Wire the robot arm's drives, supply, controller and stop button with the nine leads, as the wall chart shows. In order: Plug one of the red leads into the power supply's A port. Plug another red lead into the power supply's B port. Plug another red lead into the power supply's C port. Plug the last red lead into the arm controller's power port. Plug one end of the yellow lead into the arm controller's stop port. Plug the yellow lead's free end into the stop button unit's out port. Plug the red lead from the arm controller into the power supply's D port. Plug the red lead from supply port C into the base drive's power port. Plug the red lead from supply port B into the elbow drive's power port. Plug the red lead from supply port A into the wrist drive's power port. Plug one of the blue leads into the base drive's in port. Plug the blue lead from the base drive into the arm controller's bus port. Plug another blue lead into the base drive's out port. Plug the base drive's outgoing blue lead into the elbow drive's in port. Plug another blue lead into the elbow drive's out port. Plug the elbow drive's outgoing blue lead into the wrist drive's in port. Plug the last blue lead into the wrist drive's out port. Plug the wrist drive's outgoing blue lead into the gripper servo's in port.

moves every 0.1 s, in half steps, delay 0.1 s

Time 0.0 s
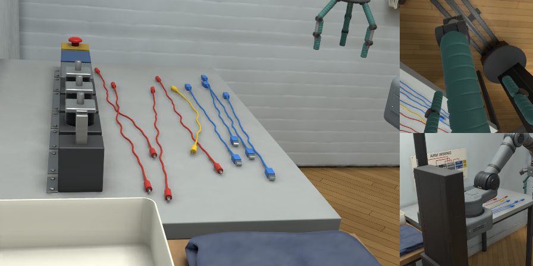C522 R604581619500600499598500521128e616485565

hold
R502496491
R506492476
R507488468
R507486468
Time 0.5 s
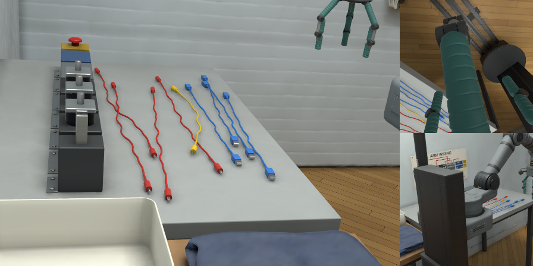C522 R605580616500600499598500521128e616483563

R506490476500500500500
hold
R500500497
hold
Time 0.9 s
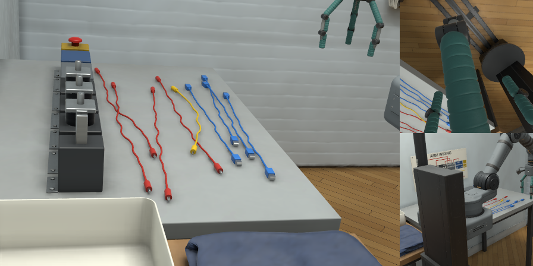C522 R606578611500600500598500521128e617479559

hold
B501500501
B504500505
B508500511
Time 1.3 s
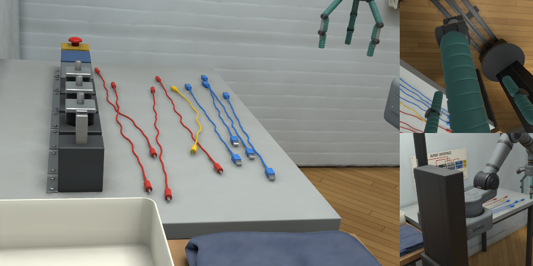C522 R606578611500600500598500522128e617479559

B512500517
B515500522
B519499527
B524498531
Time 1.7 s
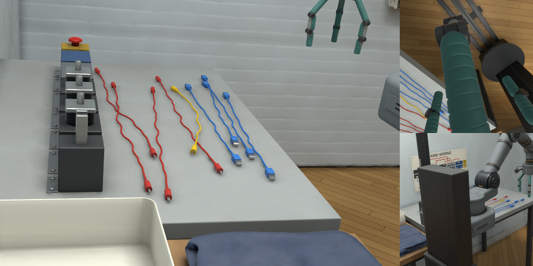C522 R598578614500600500596500526128e611479562

B529498536
B532497541
B536496546
B540494550
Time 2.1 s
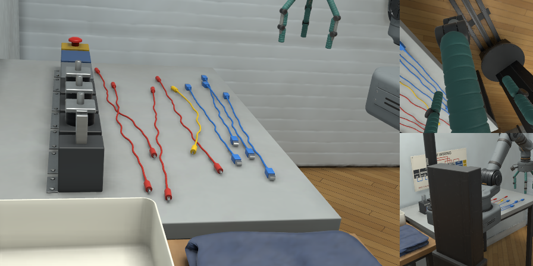C522 R576578621500600500592500538128e598479570

B544491553
B548488557
B552485560
B555482564
